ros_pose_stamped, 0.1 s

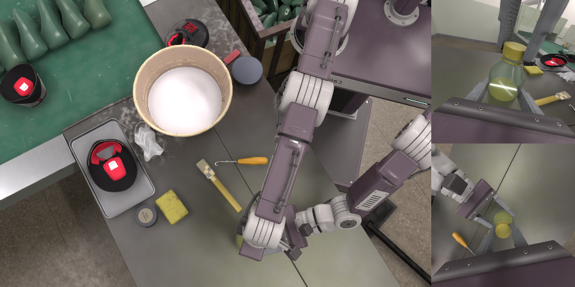R 585 -219 155, 0 0 -100, 100 -6 0, 36. L 587 -221 54, 45 -78 -42, -87 -50 0, 70. Camera 674 -281 1192, -27 -8 -96, -27 96 -1
right_pose: {position: {x: 0.5853, y: -0.2186, z: 0.1551}, orientation: {x: -0.727, y: -0.686, z: 0.000, w: 0.001}}
right_gripper: {position: 0.0363}
left_pose: {position: {x: 0.5867, y: -0.2206, z: 0.0535}, orientation: {x: 0.730, y: -0.422, z: 0.465, w: 0.269}}
left_gripper: {position: 0.0697}

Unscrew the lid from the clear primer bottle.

right_pose: {position: {x: 0.5855, y: -0.2179, z: 0.1570}, orientation: {x: -0.540, y: -0.842, z: 0.001, w: 0.002}}
right_gripper: {position: 0.0004}
left_pose: {position: {x: 0.5863, y: -0.2207, z: 0.0537}, orientation: {x: 0.731, y: -0.423, z: 0.464, w: 0.268}}
left_gripper: {position: 0.0594}
